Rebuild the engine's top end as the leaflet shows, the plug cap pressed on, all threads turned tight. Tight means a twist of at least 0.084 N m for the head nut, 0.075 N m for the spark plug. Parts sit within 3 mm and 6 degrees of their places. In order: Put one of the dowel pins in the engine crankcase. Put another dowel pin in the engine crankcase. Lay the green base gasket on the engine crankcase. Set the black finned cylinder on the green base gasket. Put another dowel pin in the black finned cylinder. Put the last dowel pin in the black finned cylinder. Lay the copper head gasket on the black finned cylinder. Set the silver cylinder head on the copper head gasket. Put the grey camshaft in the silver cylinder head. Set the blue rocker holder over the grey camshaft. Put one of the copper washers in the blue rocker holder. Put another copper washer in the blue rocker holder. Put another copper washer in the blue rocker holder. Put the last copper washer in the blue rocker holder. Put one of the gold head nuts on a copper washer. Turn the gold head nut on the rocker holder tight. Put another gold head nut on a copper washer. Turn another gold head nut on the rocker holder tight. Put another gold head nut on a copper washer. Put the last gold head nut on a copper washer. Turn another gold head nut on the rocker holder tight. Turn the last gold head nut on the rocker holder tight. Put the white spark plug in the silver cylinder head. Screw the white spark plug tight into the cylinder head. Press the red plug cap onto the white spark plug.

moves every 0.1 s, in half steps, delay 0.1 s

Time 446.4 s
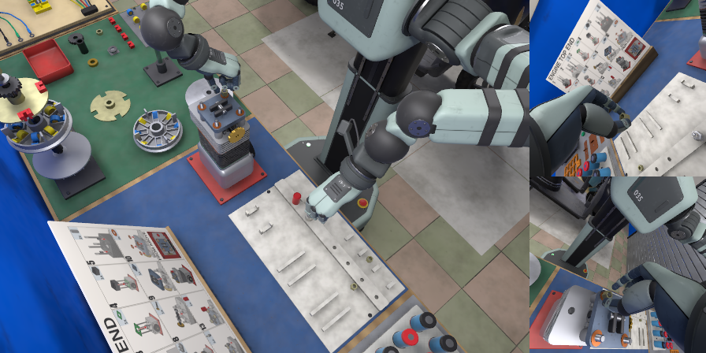C561 R483655388500600499594501533010t513523605i513556606m505536562r492534556e482579444 L532670325500600500581500558003t513471604i513450605m505462552r492464547e615598328

R500500504500404500500
R500506504500440500500
R500512504500478500500
R499510506
hold
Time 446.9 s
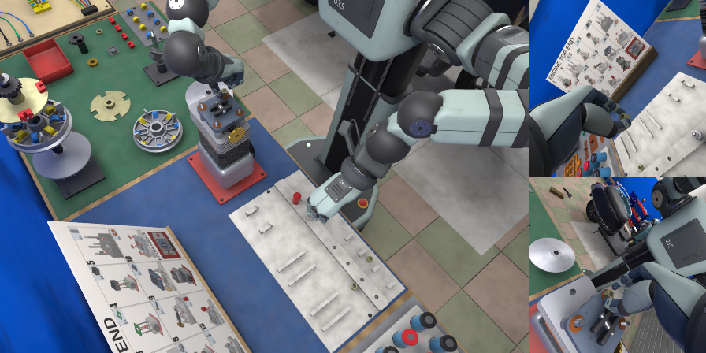C561 R484657388500600499561500579010t513523605i513556606m505536562r492534556e495581430 L532670325500600500581500558003t513471604i513450605m505462552r492464547e615598328

hold
hold
hold
hold
hold
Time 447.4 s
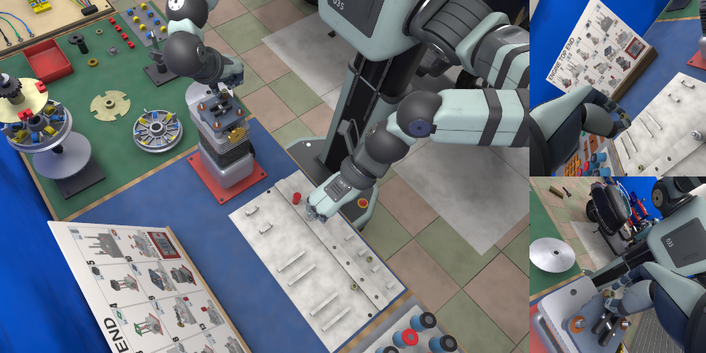C561 R484657388500600499562500579010t513523605i513556606m505536562r492534556e495581430 L532670325500600500581500558003t513471604i513450605m505462552r492464547e615598328

Rt500502500i500498500e505500496
R501500503t499505500i500494500
Rt499505500
Rt500505500i501494500
R501498503t500504499i500497499
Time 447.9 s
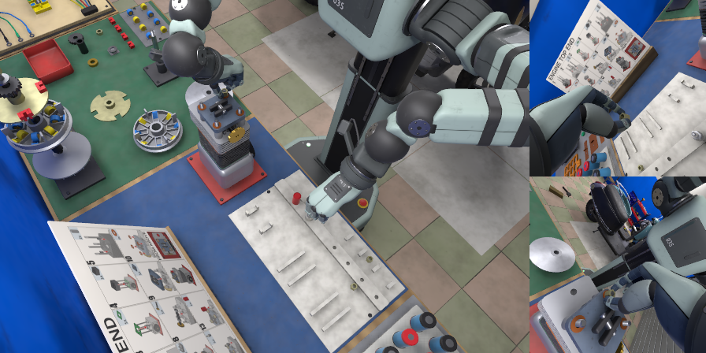C561 R483657388500600499562501578004t513527605i513551606m505536562r492534556e495581430 L532670325500600500581500558003t513471604i513450605m505462552r492464547e615598328

Rt500507497i501493497m500500498r500500498
Rt501511496i502490496m501500497
Rr500500497 Lt500491497i502510496
Ri502490497m500500497
Rm500500497r500500498
R500498504500502500500r500500498
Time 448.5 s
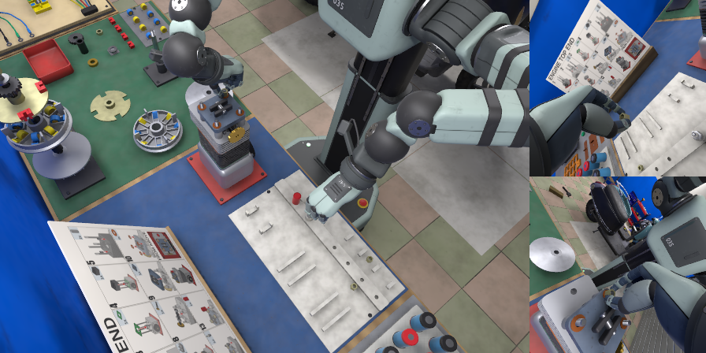C561 R483657388500600499562500578002t513528604i514550605m506536559r492534553e495581429 L532670325500600500581500558003t512471604i514451605m505462552r492464547e615598328

R500498504500510500500t501511497m500500497r500500498
R500498504500524500500
R500498504500554500500i501490496m500500497r500500498
R502498505500584500500
R500498504500598500500
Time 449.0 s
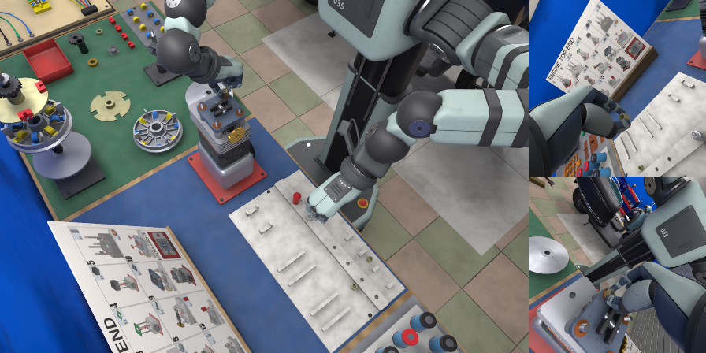C561 R483657388500600500577500564002t512529604i514549605m505536555r492534550e491581433 L532670325500600500581500558003t512472604i514451605m505462552r492464547e615598328

R500498504500602500500m500501499r500501498
R503498504500602500500
R503498504500602500500
R503498504500600500500
R503498504500600500500t504511496i501491497r500501499
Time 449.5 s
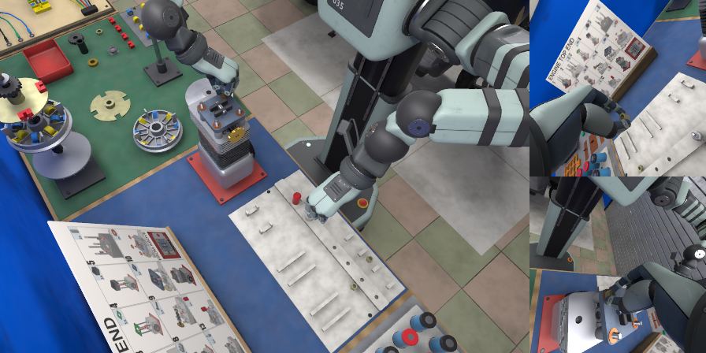C561 R483657388500600500597500475002t511528604i514549605m506537553r492535547e475579456 L532670325500600500581500558003t512472604i514451605m505462552r492464547e615598328

R503498504500602500500
R503498504500602500500 Lt502490497i501509497
R504498505500600500500
R505498503500600500500
R504498502500602500500
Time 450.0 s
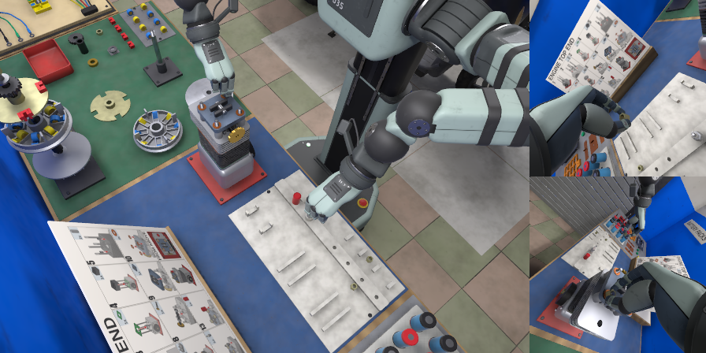C561 R483657388500600500537500407002t511529604i513550605m506537553r492536547e471577474 L532670325500600500581500558003t512472604i513451605m505462552r492464547e615598328

R504500502502602501500t505510497
R504500502502602501500
R504498502501602503500
R504498502501602503500e583468401
R504500502502602501500
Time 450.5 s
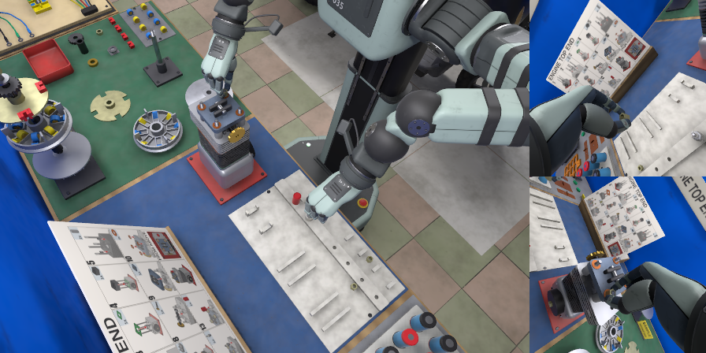C561 R483657388501600499446500416002t513529604i513550605m506537553r492536547e485565462 L532670325500600500581500558003t513471604i513451605m505462552r492464547e615598328

R501500503502602501500
R501498503502602501500
R502498501502602501500
R502498501502600501500
R503498504499566502500
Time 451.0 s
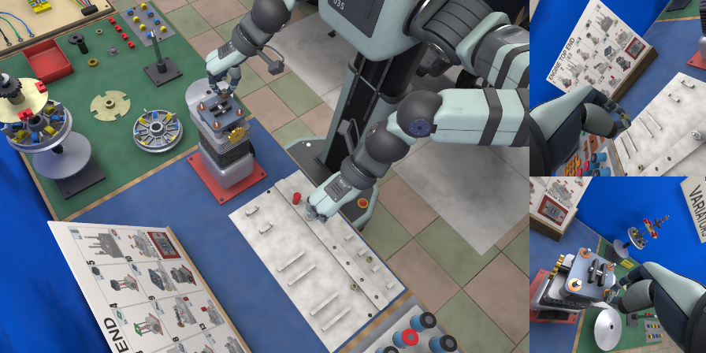C561 R483657388500600499400500494002t514529604i513550605m506537553r492536547e504566439 L532670325500600500581500558003t513471604i513451605m505462552r492464547e615598328

R503498504499526502500
hold
hold
Rt501508498i501491497
R502496501t500503499i500497499
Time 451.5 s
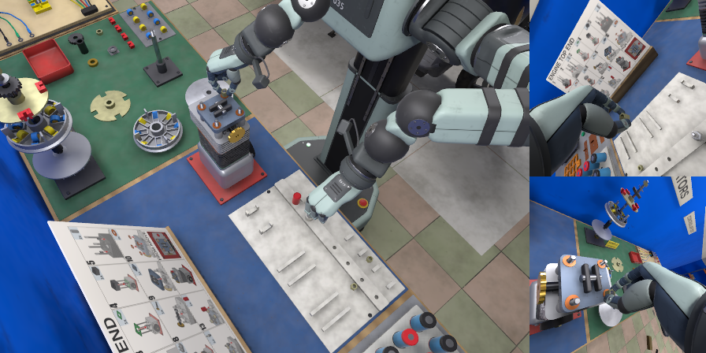C561 R483657388500600499403500523002t514529604i513550605m506537553r492536547e508569433 L532670325500600500581500558003t513471604i513451605m505462552r492464547e615598328

R502490501t499500500i500501500
R501486503500492500500t500499500
R500490504500456500500t500499500
R502498505501418498500t500498500i500501500
R501498507501400498500t500497500i500503500e443474574
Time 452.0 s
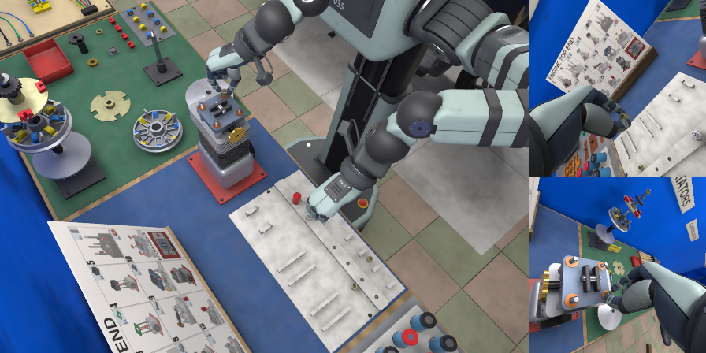C561 R483655388499600499400500510004t514528604i513552605m506537553r492536547e507566436 L532670325500600500581500558003t513471604i513451605m505462552r492464547e615598328

R499500506498396499500t500497500i500504500
R501500503498396499500m500500501r500500501
R501500503500396500500t500498500m500499505r500499504
R502500501500396500500t499498500m500500505r500498505
R501498503498396499500m500500505r500498506
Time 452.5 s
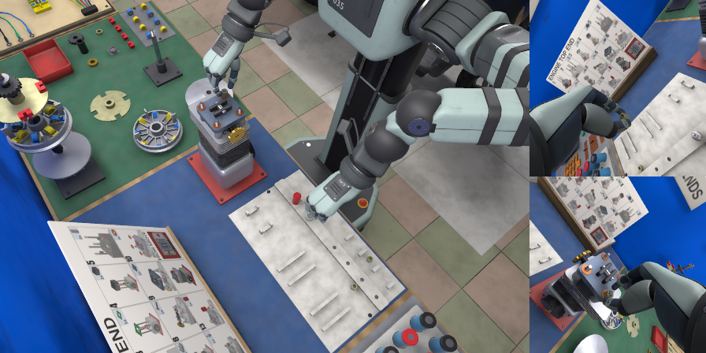C561 R483655388500600500434500425009t513525604i513556605m506537554r492535548e489563459 L532670325500600500581500558003t513471604i513451605m505462552r492464547e615598328

R501498503498396499500m500500502r500499505
R501498503498394499500m500500502
R502500501499394502500m500500502e460544515 Lt503491497
R502500501499394502500i499501500
R502498501500394500500m500500502
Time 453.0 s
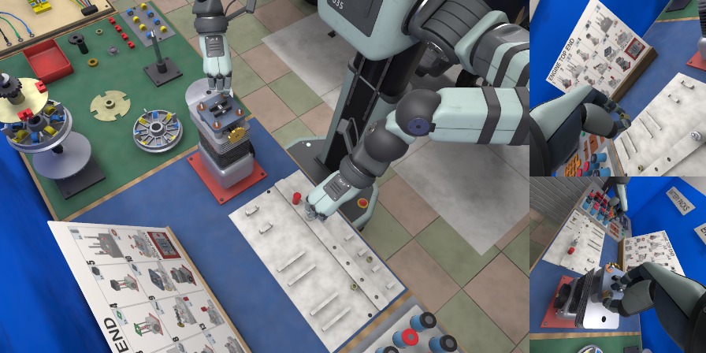C561 R483655388500600500524500403010t513523604i513555605m506537560r492534555e473575475 L532670325500600500581500558003t513472604i513451605m505462552r492464547e615598328

R502498501498394499500
R503500504498396499500m500500502
R503500504500396500500r500500501
R503498504500396500500
R503498504500396500500 Lt500491497
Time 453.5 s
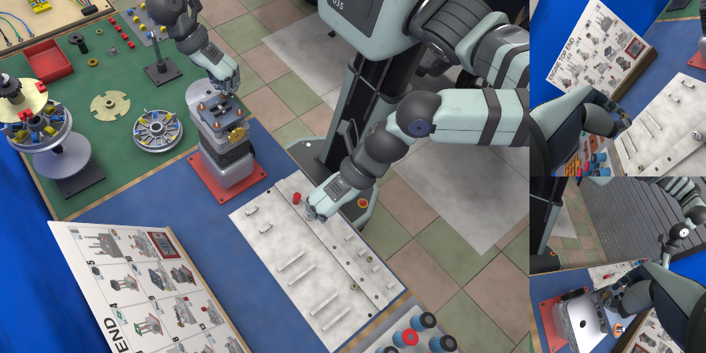C561 R483655388500600499594500466010t513523604i512556605m506536562r492534555e474578459 L532670325500600500581500558003t515471604i513451605m505462552r492464547e615598328

R502498505500396500500
R502498505500396500500
R502498505500396500500
R502500505500404500500
R500506504500440500500
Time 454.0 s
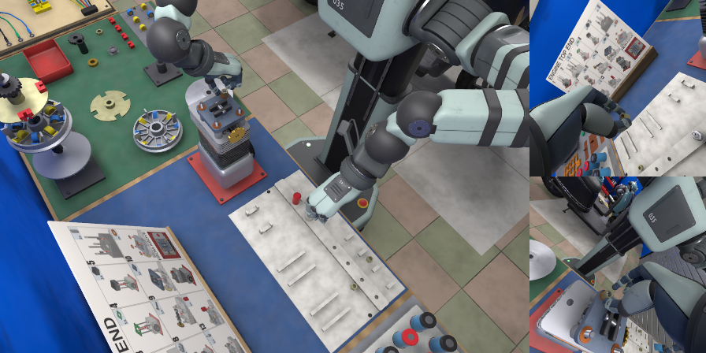C561 R483655388500600499581500559010t513523604i512556605m506537563r492534556e489580435 L532670325500600500581500558003t514471604i513451605m505462552r492464547e615598328

R500512504500478500500
R499510506
R499504506
hold
Lt499491497
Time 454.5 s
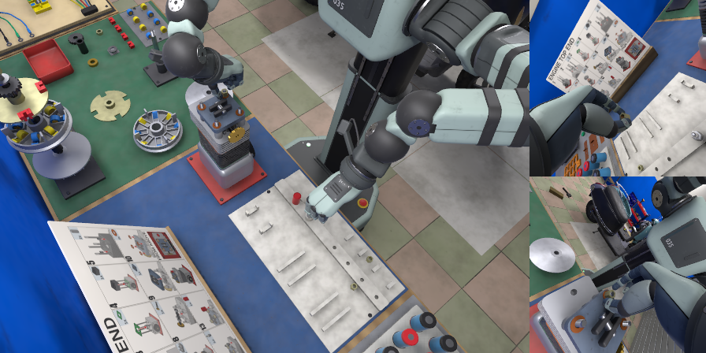C561 R483657388500600500562500579010t513523604i512556605m506537563r492534556e495582430 L532670325500600500581500558003t514471604i513451605m505462552r492464547e615598328

Rt500501500i500498500
Rt500504500i501495500
hold
Rt500504500i501495500
Rt500504500i500495500
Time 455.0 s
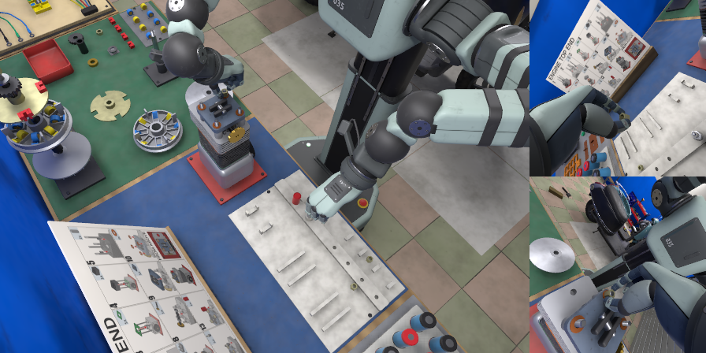C561 R483657388500600500562500578006t513526604i513552605m506537563r492534556e495581430 L532670325500600500581500558003t512471604i513451605m505462552r492464547e615598328

Rt500499500i500495500
Rt501505498i501495498
Rt502517494i503484493m500500498r500500498
Rt503527488i505476487m500500497
Rt503529486i505474485r500500497
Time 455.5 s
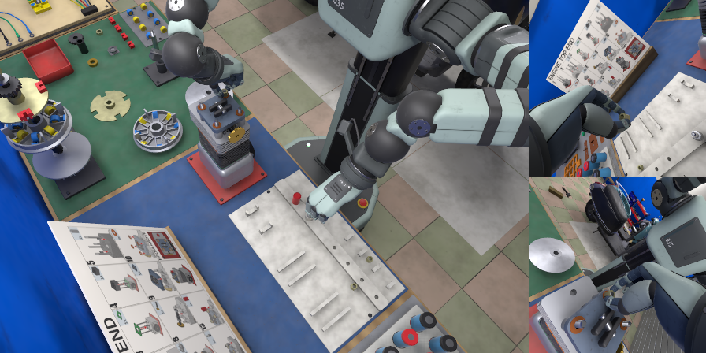C561 R484657388500600500562500578003t513527604i514548605m506537562r492534555e495582430 L532670325500600500581500558003t512471604i513451605m505462552r492464547e615598328

Ri505473485m500500497
Rm500500497r500500498
Rr500500498
Rm500500497r500500498
R503498504499502502500
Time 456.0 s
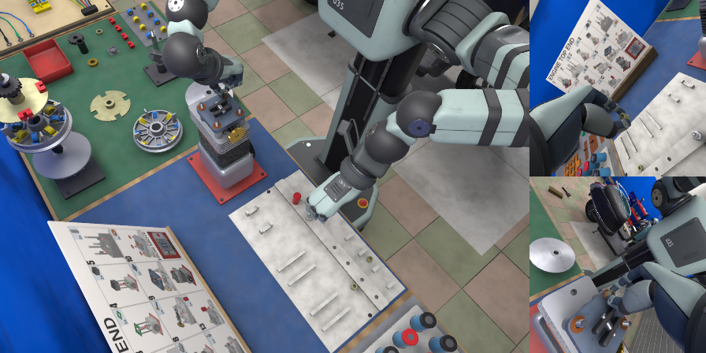C561 R483657388500600500562500578001t511529604i514548605m506537558r492534552e495582430 L532670325500600500581500558003t512471604i513451605m505462552r492464547e615598328

R503498504499512502500t506528487m500500497r500500498
R503498504500528500500
R501500503498558499500
R501500503498588499500t507528486m500501498r500501498
R502498505500604500500
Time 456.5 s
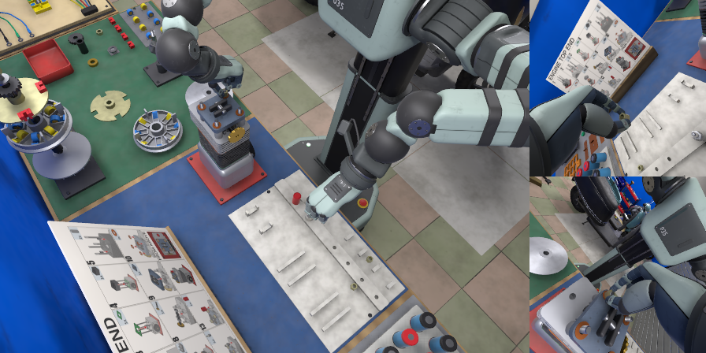C561 R483657388500600499579501562001t511529604i515548605m506537554r492534549e490581434 L532670325500600500581500558003t512471604i513451605m505462552r492464547e615598328

R502500505500606500500
R503500504500606500500
R503498504500606500500t508528486r500501499
R503498504500606500500 Lt502491497
R503500504500606500500e475496582
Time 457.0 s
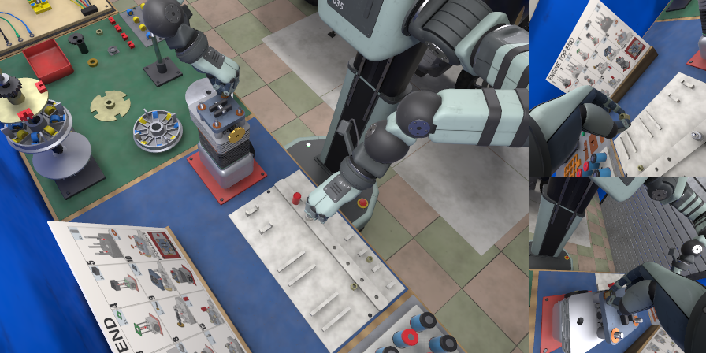C561 R483657388500600499595500469001t510529604i515548605m506538553r492535547e475578457 L532670325500600500581500558003t512471604i513451605m505462552r492464547e615598328

R503500504500606500500
R503500504500606500500t510528486i504474486r500501500
R503500504500606500500
R503500504500606500500
R502500505500606500500t512528486
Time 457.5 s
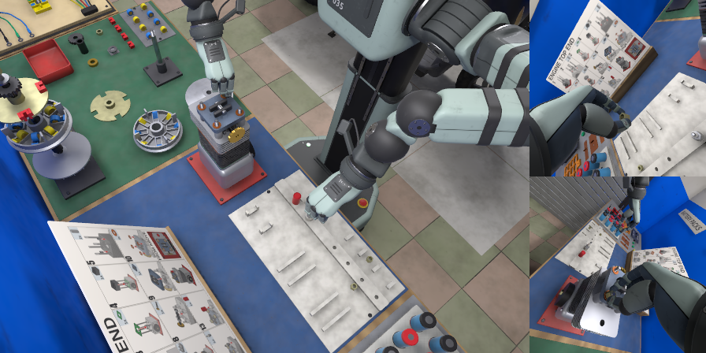C561 R483657388500600499526499403001t508530603i514548605m506538553r492536547e473574473 L532670325500600500581500558003t513471604i513451605m505462552r492464547e615598328

R502500505502602501500
R502500505502586501500
R502500505502566501500e550476438
R502500505502538501500t513527487i505473485
R502500505500514500500
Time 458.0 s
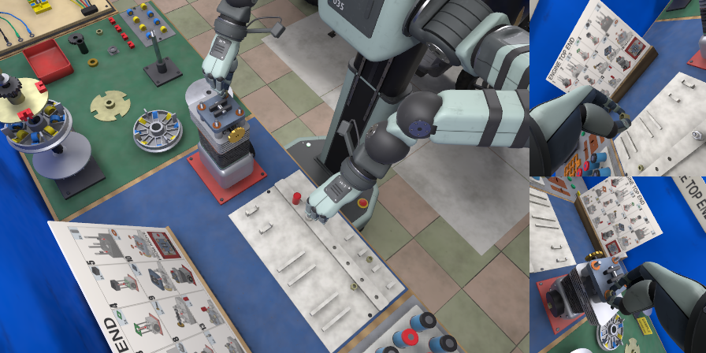C561 R483657388500600499446499416000t509530603i514548605m506538553r492536547e486564462 L532670324500600500581500558003t513471604i513451605m505462552r492464547e615598328

hold
R502500505502500501500
hold
R502500505502502501500
R501500507503512499500t513528486i505474486
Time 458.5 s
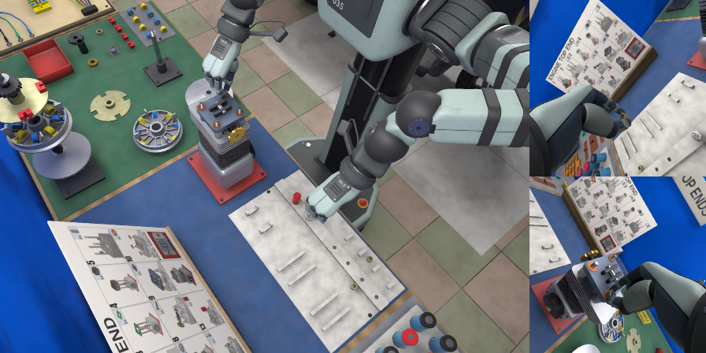C561 R483657388500600498441499420001t510530603i514548605m506538552r492536547e488564460 L532670325500600500581500558003t513471604i513451605m505462552r492464547e615598328

R501500507503522499500
R501500507502518501500
hold
hold
hold
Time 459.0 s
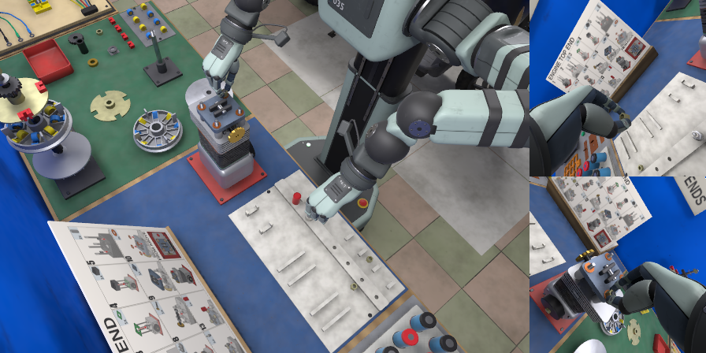C561 R483657388500600498432498427001t511530604i514549605m506538552r492536547e491563457 L532670325500600500581500558003t513471604i513451605m505462552r492464547e615598328

R501500507503514499500
R501500507503528499500
R501500507502534501500
R501500507502532501500t513528485
R501500507503520499500
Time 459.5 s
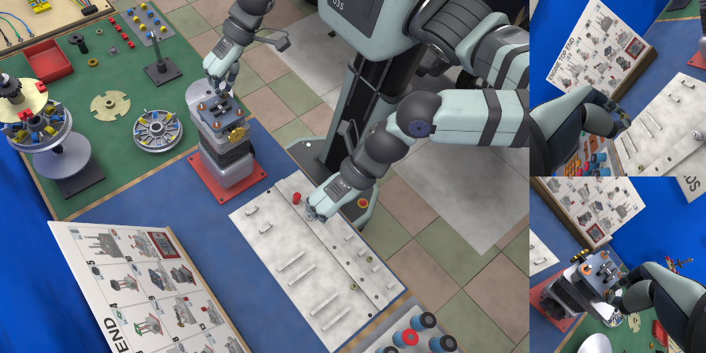C561 R483657388500600498421499439001t511530604i514549605m506538552r492536547e495562453 L532670325500600500581500558003t513471604i513451605m505462552r492464547e615598328

R501500507503508499500
hold
hold
R503500508502514501500
R503500506502528501500
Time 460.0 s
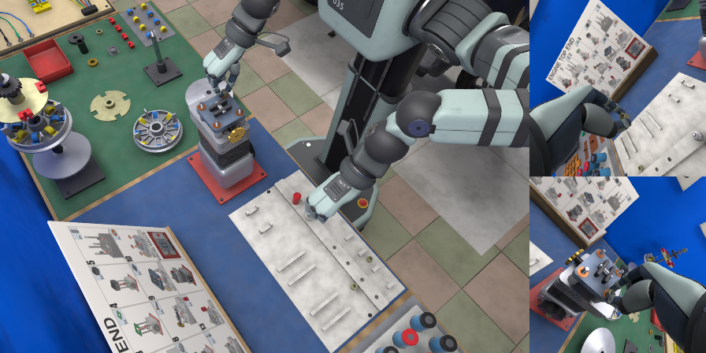C561 R483657388500600498416499446001t512530604i514549605m506538552r492536547e497562451 L532670325500600500581500558003t513471604i513451605m505462552r492464547e615598328

R503500506503534499500
R503500506503534499500
R503500506503522499500
hold
hold
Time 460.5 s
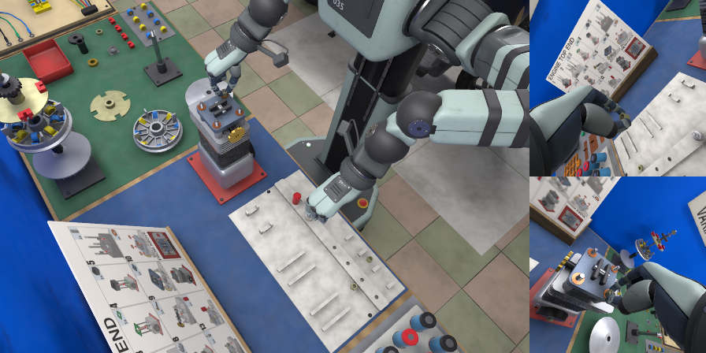C561 R483657388500600498405499468001t511530604i514549605m506538552r492536547e502562445 L532670325500600500581500558003t513471604i513451605m505462552r492464547e615598328

R503500508503516499500
R503500508503530499500t514528485i505473485
R503500506502534501500
R503500506502532501500 Lt500491497
R503500508503522499500
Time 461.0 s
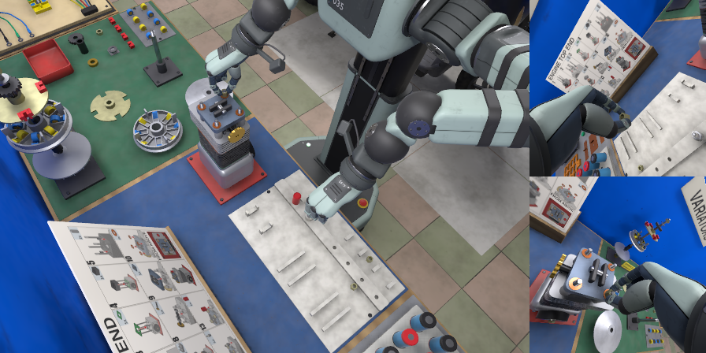C561 R483657388500600498401499484001t511529604i514549605m506538552r492536547e505563441 L532670325500600500581500558003t513471604i513451605m505462552r492464547e615598328

hold
hold
R504500509501510498500t516529485
R503500511503516499500
hold
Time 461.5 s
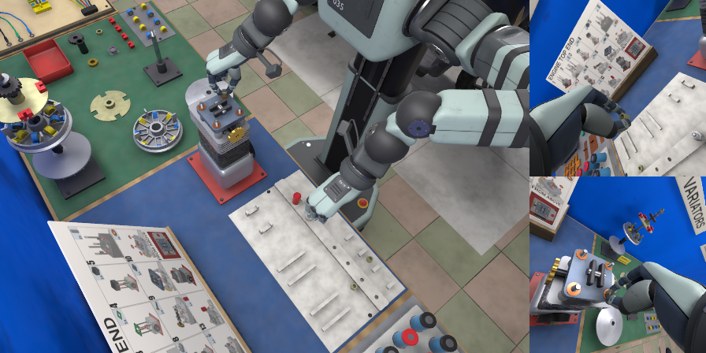C561 R483657389500600499400500495001t512530604i514549605m506538552r492536547e506564439 L532670325500600500581500558003t512471604i513451605m505462552r492464547e615598328

R502498492500504500500t508526486i505478488
Rt497523488i503486492
Ri503487492
Rt493516492i502491495
Rt495513493i502491494
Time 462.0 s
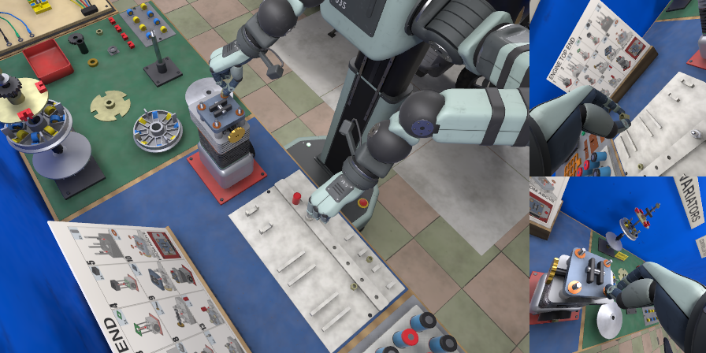C561 R484656388499600499400499500000t524543599i516532599m506538552r492536547e507565438 L533670324500600500581500558003t512471604i513451605m505462552r492464547e615598328

R503500508t494505498i500499499m500499502r500499502
R503502504t493491503i498513505m500498506r500498505
Rt491481506i496523507m499500507
R499502502t491481505i496523507m499501506r500498506
R496492503m500500505r500499505
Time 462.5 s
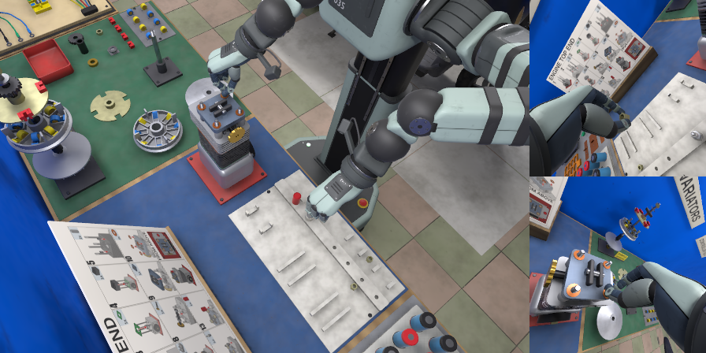C561 R484656388500600499400500500000t525539600i516535599m506536558r492535551e507565437 L532670325500600500581500558003t512471604i513451605m505462552r492464547e615598328

R494482503t492487503i495520506
R495478506t494495501i496519505m500500501
R499476506i498509501
R504482505i499501500
hold
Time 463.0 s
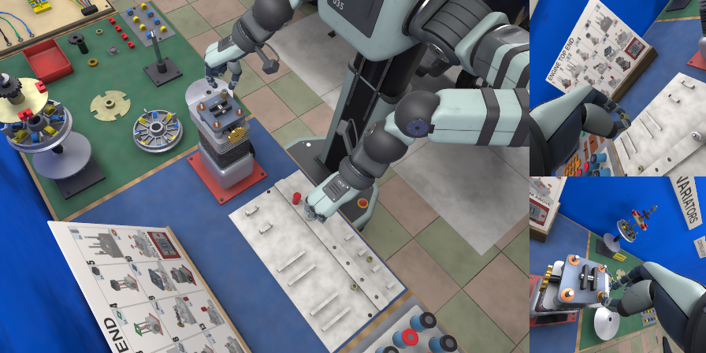C561 R483652388500600499400500500012t514523604i512558606m505537562r492534556e509563440 L531670325500600500581500558003t512471604i513451605m505462552r492464547e614597328

Rm500500501
hold
Rt499500500
hold
R498500504
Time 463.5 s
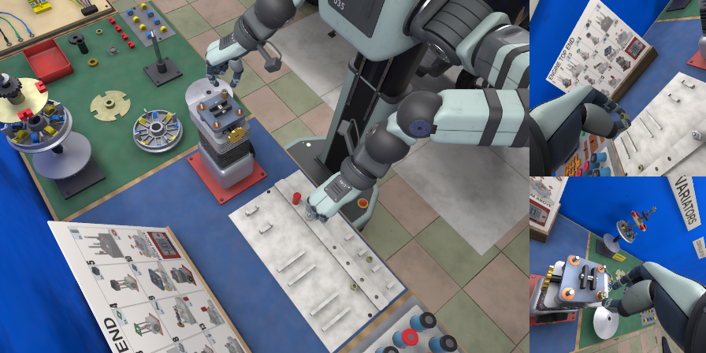C561 R484651388500600500400500500012t513523604i512557606m505537563r492534556e509562440 L532670325500600500581500558003t512471604i513451605m505462552r492464547e615598328

R498500504
hold
hold
hold
R500498504498468499500e476494524
R500498504498436499500
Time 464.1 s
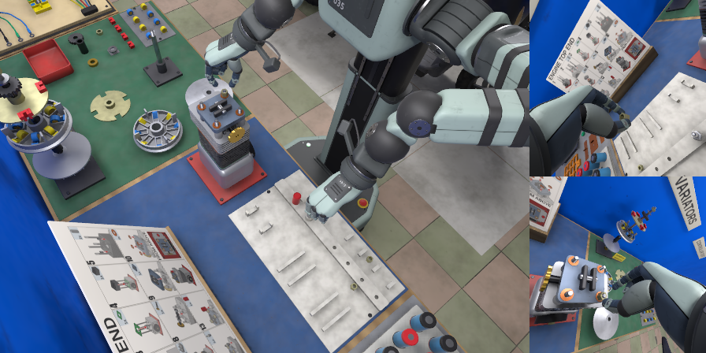C561 R483651388500600500400500500012t513523604i512557606m505537563r492534556e509562440 L532670325500600500581500558003t512471604i513451605m505462552r492464547e615598328

R501498507500424500500
R499500506500422500500
R501500503498422499500
R502500501498428499500
R502498501500454500500
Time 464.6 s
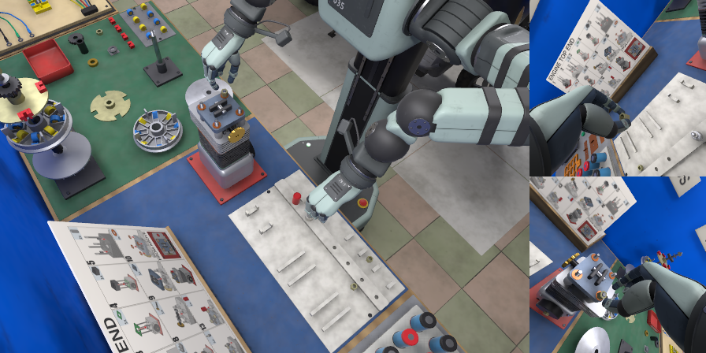C561 R483651389500600499421500438012t513523604i512557606m505537563r492534556e496560456 L532670325500600500581500558003t512471604i513451605m505462552r492464547e615598328

R501498503
hold
hold
hold
hold
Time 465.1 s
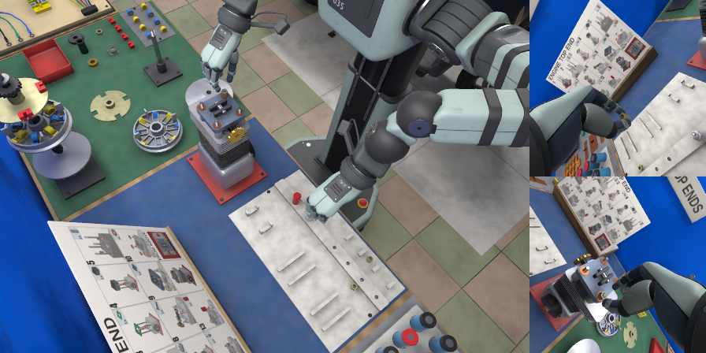C561 R483651388500600499435500424012t513523604i512557606m505537563r492534556e491560462 L532670325500600500581500558003t512471604i513451605m505462552r492464547e615598328

R498512504
R500524500499500502500
R500528500
R501524503
hold
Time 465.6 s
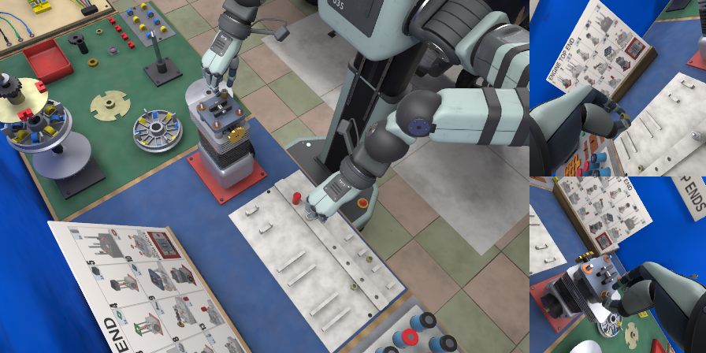C561 R483655388499600499435499424012t513523604i512557606m505537563r492534556e491562459 L532670325500600500581500558003t512471604i513451605m505462552r492464547e615598328

hold
Lt502491498
R501500503
Rt500502500i500496500
Rt500505500i500493500
